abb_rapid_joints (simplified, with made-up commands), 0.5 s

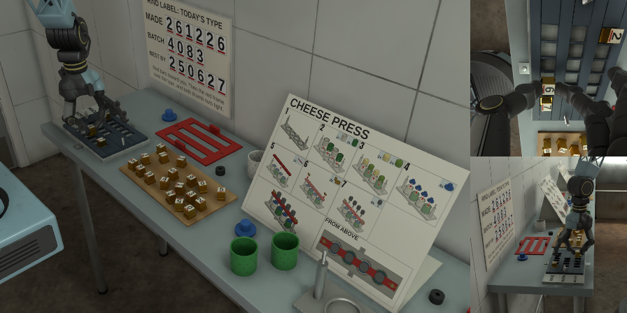R joints -45 34 -4 118 1 26 43, 500 380 63, 5 0 -100, 100 -3 5, 12, tips 0 -19 175, 30 95 176, 0 16 177, -30 94 176. Torso joints 498. Camera -25 -728 735, 59 58 -56, 71 -71 1
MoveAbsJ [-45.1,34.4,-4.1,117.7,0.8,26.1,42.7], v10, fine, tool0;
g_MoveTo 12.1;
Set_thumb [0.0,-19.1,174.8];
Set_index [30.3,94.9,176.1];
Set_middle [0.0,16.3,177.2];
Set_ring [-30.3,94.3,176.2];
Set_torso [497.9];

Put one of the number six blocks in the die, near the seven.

MoveAbsJ [-45.1,36.0,-4.0,117.8,0.9,24.3,42.7], v40, fine, tool0;
g_MoveTo 0.0;
Set_thumb [0.0,3.8,163.9];
Set_index [30.3,94.6,176.3];
Set_middle [0.0,-19.8,158.1];
Set_ring [-30.3,94.8,176.2];
